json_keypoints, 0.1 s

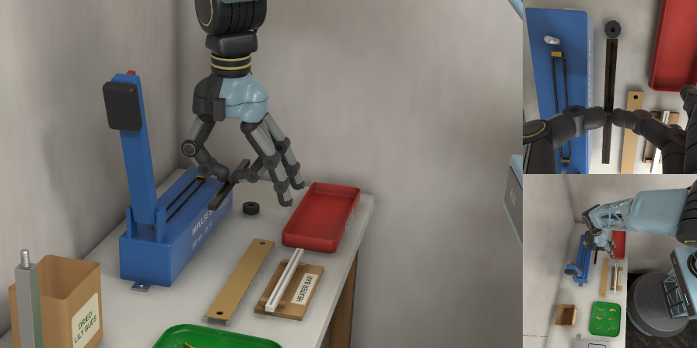R 577 -191 929, -2 -5 -100, -98 18 1, 4, tips 0 -16 159, 30 99 175, 0 11 161, -30 94 176. Base. Camera 430 1016 1428, 8 -92 -37, -99 -10 3
{"arm": {"points": [579.1, -184.7, 1048.7, 588.6, -192.8, 928.7, 564.7, -188.5, 929.0], "thumb": [0.0, -16.4, 158.5], "index": [30.3, 98.7, 175.0], "middle": [0.0, 11.1, 160.5], "ring": [-30.3, 94.5, 176.2]}, "base": [0.0, 0.0, 0.000]}

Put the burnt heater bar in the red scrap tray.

{"arm": {"points": [529.8, -199.4, 1048.2, 533.9, -212.3, 928.6, 514.2, -208.8, 929.2], "thumb": [0.0, -11.4, 155.5], "index": [30.3, 98.1, 175.3], "middle": [0.0, 2.2, 155.5], "ring": [-30.3, 94.1, 176.3]}, "base": [-0.2, 0.0, 0.000]}
